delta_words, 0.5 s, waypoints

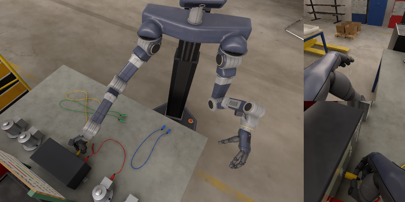R -391 983 324, -2 87 -49, -83 26 50, 1, tips 17 35 106, 18 57 108, 6 45 63, -10 43 56, -22 42 51. L 352 801 260, -60 77 -22, -18 14 97, 96, tips 15 12 123, 21 -106 124, 4 -106 125, -13 -107 122, -28 -104 102. Base. Camera 1838, 1 82 57, 100 -1 0

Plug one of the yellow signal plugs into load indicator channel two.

R left 2 up 1 near 4 tipaway 0 close 1t502517490i504482489m500500500r500499500l500500500 L right 0 tipaway 0 B500500500
